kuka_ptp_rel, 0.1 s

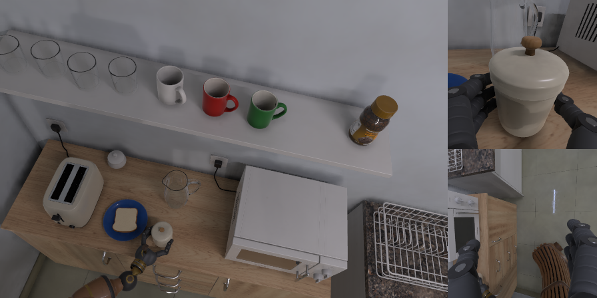R joints 27 99 135 -82 85 -2, 419 -370 512, 41 1 -91, -62 -73 -28, 126, tips 0 -75 145, 23 74 147, 0 74 147, -23 74 147. L joints -29 18 99 99 29 17, 445 445 59, 86 44 -24, 46 -89 0, 78, tips 0 52 145, 23 -44 147, 0 -44 146, -23 -44 147. Torso joints 884. Camera 285 31 1574, 37 36 -86, 82 -56 12

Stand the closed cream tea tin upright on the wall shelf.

R: PTP_REL {A1 -0.36, A2 0.67, A3 -0.05, A4 0.23, A5 -0.71, A6 -0.10}
L: PTP_REL {A1 -1.27, A2 3.01, A3 2.22, A4 2.57, A5 -1.74, A6 -0.91}
L: GRIP(63.2)
